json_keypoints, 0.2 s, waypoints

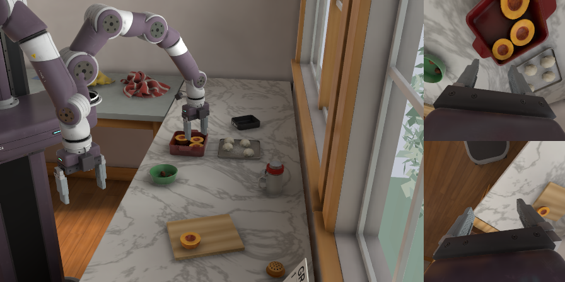R 349 22 220, 0 0 -100, 0 100 0, 94. L 104 630 103, -1 1 -100, 10 99 1, 65. Base. Camera 1293 -438 854, -64 63 -44, 69 72 1
{"right": {"points": [349.2, 22.6, 339.6, 349.0, -34.8, 219.8, 349.0, 79.2, 219.4]}, "left": {"points": [104.9, 628.7, 222.6, 108.6, 672.9, 103.2, 99.9, 588.0, 102.0]}, "base": [0.0, 0.0, 0.000]}

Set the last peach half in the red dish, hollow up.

{"right": {"points": [348.7, 22.4, 339.8, 348.6, -34.7, 219.9, 348.6, 79.3, 219.8]}, "left": {"points": [145.0, 591.4, 225.7, 149.0, 634.6, 106.0, 140.6, 549.7, 105.4]}, "base": [-0.2, 0.1, 0.000]}
